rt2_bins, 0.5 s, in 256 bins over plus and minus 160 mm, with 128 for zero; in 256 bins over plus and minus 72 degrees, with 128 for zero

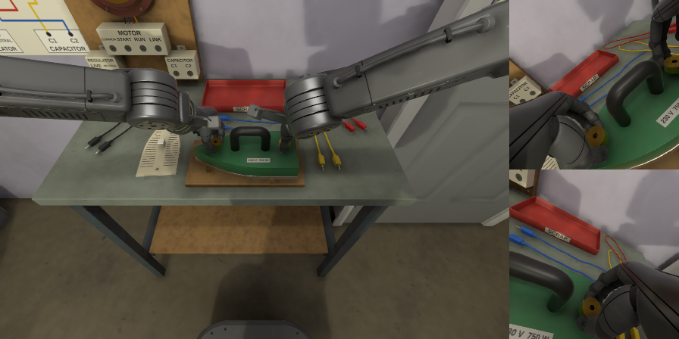R 497 -66 74, 4 17 -99, 96 -29 -2, 21, tips 13 21 104, 20 54 105, 5 55 105, -8 34 50, -18 33 45. L 494 86 74, -4 -16 -99, -99 17 2, 21, tips 11 -24 104, 21 -56 106, 5 -58 106, -8 -33 50, -18 -33 46. Base. Head 0 52. Camera 128 1 453, 61 0 -79, 0 -100 0

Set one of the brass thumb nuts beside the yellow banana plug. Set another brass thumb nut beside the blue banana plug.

0 128 127 130 128 127 140 236 128 129 127 128 128 128 128 128 128 127 128 127 128 129 127 128 128 130 128 128 140 236 129 128 128 128 128 128 128 129 128 128 128 127 128 127 127 128 128 128 128 128
